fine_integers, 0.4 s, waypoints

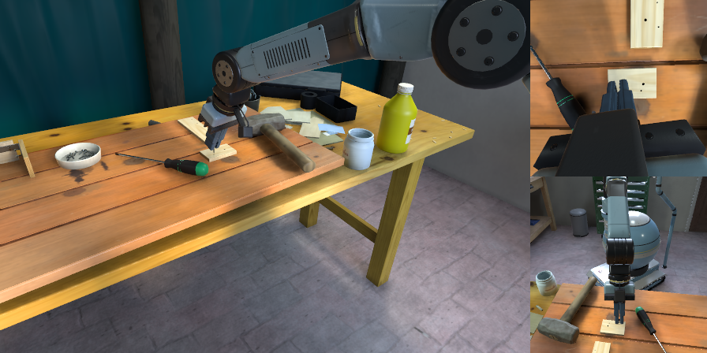R 729 814 43, 28 35 -89, 80 -60 2, 5. Camera -46 594 437, 85 10 -52, 13 -99 4
72851,81360,4298,-25728,-12944,-6235,511

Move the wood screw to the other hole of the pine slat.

72828,81416,3680,-25750,-13025,-6557,16
